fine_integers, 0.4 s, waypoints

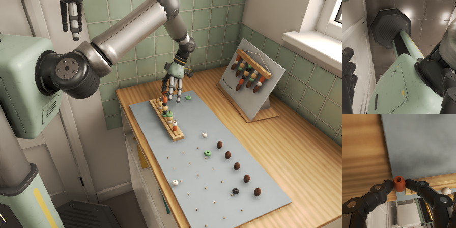R 478 -413 46, -37 35 -86, -80 -59 10, 15, tips 0 -17 144, 23 91 138, 0 16 146, -23 92 138. L 226 -169 411, -22 3 -98, -82 -55 16, 126, tips 0 76 145, 23 -74 147, 0 -74 147, -23 -74 147. Camera -516 -631 728, 77 15 -63, 20 -98 1
47778,-41291,4576,-25720,13488,7536,1490,0,-1672,14441,2303,9134,13782,0,1588,14609,-2303,9167,13807,22565,-16865,41069,26791,-14535,-3150,12610,0,7574,14486,2303,-7407,14654,0,-7407,14654,-2303,-7407,14654

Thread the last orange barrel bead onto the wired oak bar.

47855,-41308,4769,-25652,13458,7754,0,0,-1435,14319,2303,8967,13886,0,1251,14479,-2303,9125,13749,22606,-16904,41052,26793,-14509,-3152,12610,0,7574,14486,2303,-7408,14653,0,-7408,14654,-2303,-7407,14654
